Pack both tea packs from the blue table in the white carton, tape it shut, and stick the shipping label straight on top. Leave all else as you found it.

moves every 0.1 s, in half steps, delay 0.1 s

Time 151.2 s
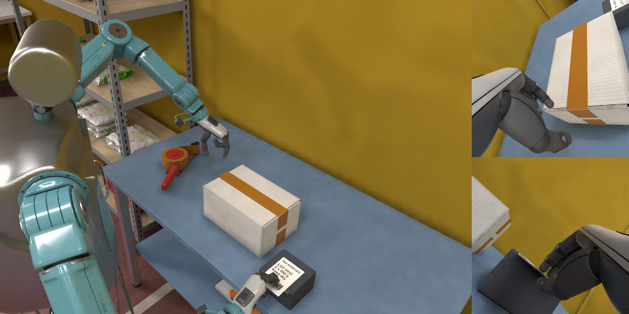C534 R524718416560557556542418539008t515534624i521557626m504557626e447674332 L485685528498600500402498518030t515484624i515423625m506456575e407597555

Rt500506500
hold
R500500500t500502500i500498500m500499500
Rt501505498i499494498m500497499
Rt501511495i499489496m500495498
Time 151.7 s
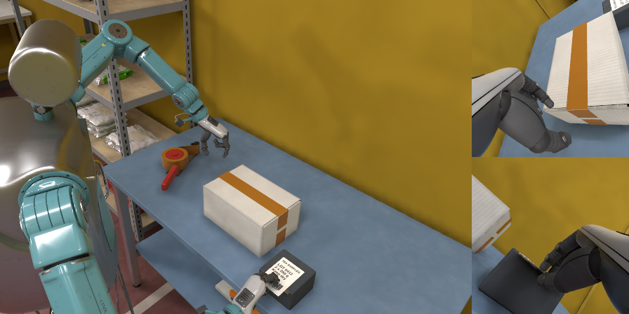C534 R524718416559557556542418539005t515540625i521559626m504560626e447674332 L485685528498600501402498518030t515484624i515423625m506456575e407597555

Rt502515494i499487495m500494497
Rt501512495
hold
Rt501509496
hold
R498504499
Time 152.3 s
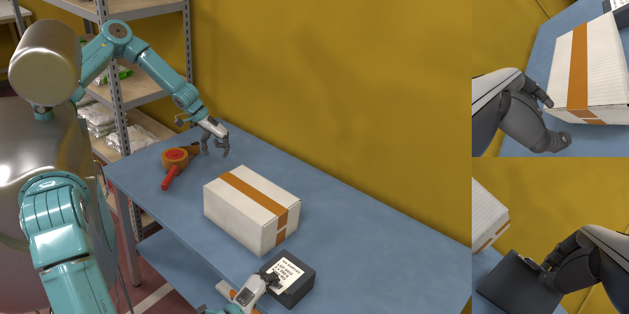C534 R524717416560557557541418539000t515544623i521557626m504558625e447674332 L485685528498600500402498518030t515484624i515423625m506456575e407597555

R498490499
R498474499
R499456498
R497442497
R498422499e482484474
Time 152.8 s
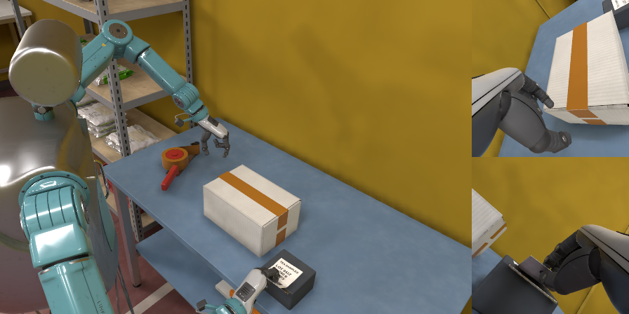C534 R524711416560557556542418539000t515544622i521554625m504556624e447672330 L485685528498600500402498518030t515484624i515423625m506456575e407597555

R500408500e477488477
R502404501e474496482
R500410500e478498488
R499436502
R499470502
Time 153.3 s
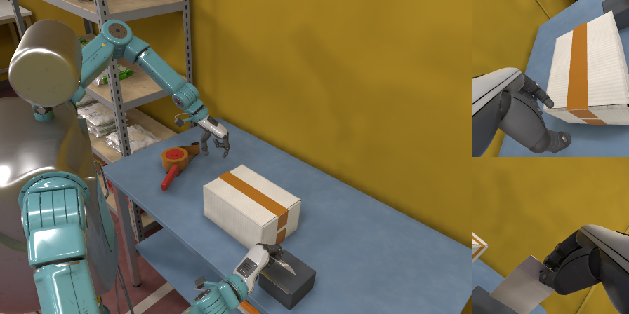C534 R524689416559558556542418539000t515544622i521554625m504556624e441670325 L485685528498600500402498518030t515484624i515423625m506456575e407597555

hold
hold
hold
hold
hold
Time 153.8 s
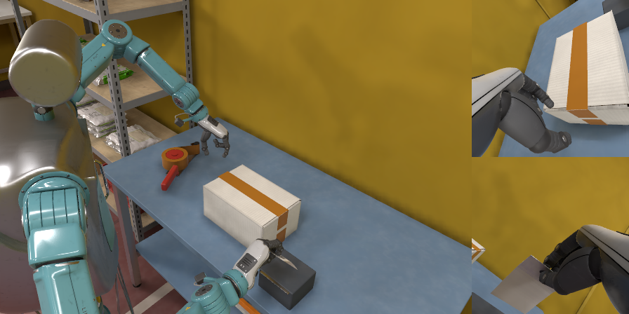C534 R524687416559557556542418539000t515544622i521554625m504556624e441669324 L485685528498600500402498518030t515484624i515423625m506456575e407597555

R499500502
hold
hold
R497472520e529476493 L506500500t500499500
R495446540e557454491 L512502501e508508500
